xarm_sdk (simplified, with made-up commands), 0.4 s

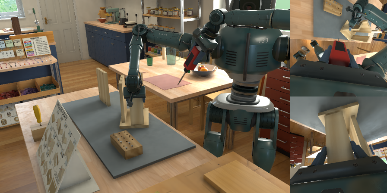R 144 -540 184, -63 -24 -74, 35 -94 0, 75. L 217 -215 449, -15 -51 -85, -63 -62 48, 42. Base. Camera 1370 19 737, -86 -35 -37, -36 93 -5
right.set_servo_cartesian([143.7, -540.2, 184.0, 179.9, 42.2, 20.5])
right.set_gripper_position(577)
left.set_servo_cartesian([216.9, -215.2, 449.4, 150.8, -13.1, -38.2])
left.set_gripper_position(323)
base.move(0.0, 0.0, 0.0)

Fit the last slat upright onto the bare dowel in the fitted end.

right.set_servo_cartesian([143.6, -540.3, 165.9, 180.9, 40.6, 21.4])
right.set_gripper_position(500)
left.set_servo_cartesian([217.7, -217.8, 449.9, 150.8, -13.0, -38.2])
left.set_gripper_position(247)
